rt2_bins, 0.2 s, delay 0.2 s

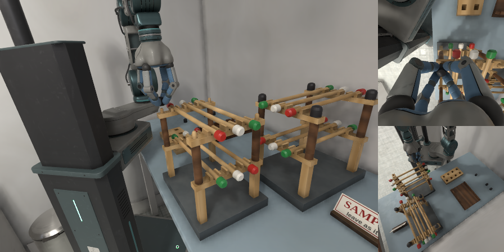R -45 -250 302, 0 0 -100, -10 -99 0, 16, tips 0 -18 156, 20 0 156, 0 17 156, -15 0 157. Base. Camera -566 -477 431, 89 25 -37, 23 -97 -10

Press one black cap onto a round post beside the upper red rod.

0 128 128 119 128 128 128 253 128 128 128 128 128 128 129 128 128 128 128 128 128 128 128
